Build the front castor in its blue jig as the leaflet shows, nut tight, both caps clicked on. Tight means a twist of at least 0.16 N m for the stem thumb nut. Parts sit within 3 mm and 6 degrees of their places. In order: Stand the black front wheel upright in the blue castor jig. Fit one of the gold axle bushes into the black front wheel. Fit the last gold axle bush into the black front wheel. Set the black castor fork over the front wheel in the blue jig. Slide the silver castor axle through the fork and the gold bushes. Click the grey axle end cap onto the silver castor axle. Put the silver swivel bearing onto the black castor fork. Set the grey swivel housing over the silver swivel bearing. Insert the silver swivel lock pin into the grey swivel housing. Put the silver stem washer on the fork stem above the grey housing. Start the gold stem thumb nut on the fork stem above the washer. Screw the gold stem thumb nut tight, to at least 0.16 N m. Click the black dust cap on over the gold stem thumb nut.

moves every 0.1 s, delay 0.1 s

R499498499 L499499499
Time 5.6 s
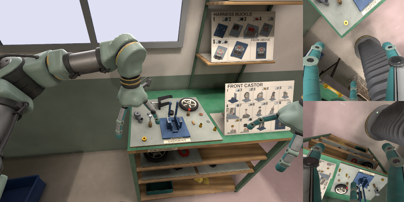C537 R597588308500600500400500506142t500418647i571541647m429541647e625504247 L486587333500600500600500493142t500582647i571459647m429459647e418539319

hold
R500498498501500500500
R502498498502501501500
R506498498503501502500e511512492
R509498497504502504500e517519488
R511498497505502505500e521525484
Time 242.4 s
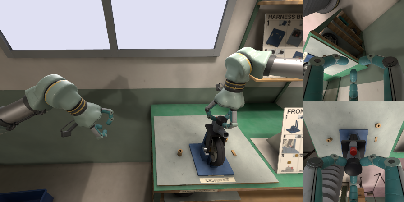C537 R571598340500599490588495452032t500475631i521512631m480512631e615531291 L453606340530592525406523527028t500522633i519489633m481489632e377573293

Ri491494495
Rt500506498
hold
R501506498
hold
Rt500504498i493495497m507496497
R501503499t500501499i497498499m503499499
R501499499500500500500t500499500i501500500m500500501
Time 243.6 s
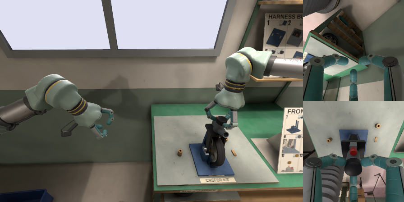C537 R571597340500599490588495452038t500472631i523514630m477513631e614529290 L453606340530592525406523527028t500522633i519489633m481489632e377573292

R499455493
R499451487i504502504
R497450478
R497452470
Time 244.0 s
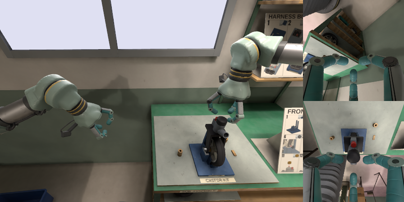C537 R571584338500600490588496452050t500466635i528517635m471517635e614522286 L453606340530592525406523527028t500522633i519489633m481489632e377573292

R496458467i501500500
R497466469
R498477478
hold
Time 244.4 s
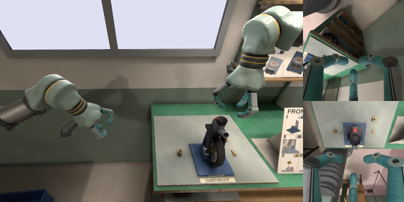C537 R570571330500600491588496452051t500466635i529517635m471517635e616516280 L453606340530592525406523527028t500522633i519489633m481489632e377573293

hold
hold
hold
hold
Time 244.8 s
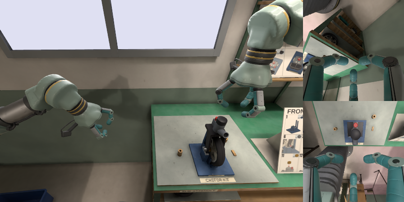C537 R570570328500600490588496452051t500466635i529517635m471517635e616515280 L453606340530592525406523527028t500522633i519489633m481489632e377573292

hold
hold
hold
hold
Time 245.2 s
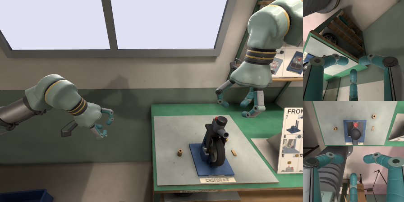C537 R570570328500600490588495452051t500466635i529517635m471517635e616515280 L453606340530592525406523527028t500522633i519489633m481489632e377573293

R500499499
hold
hold
hold
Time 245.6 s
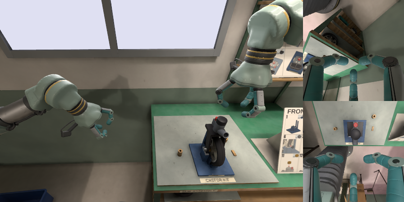C537 R570570328500600490588495452051t500466635i529517635m471517635e616515280 L453606340530592525406523527028t500522633i519489633m481489632e377573292

done
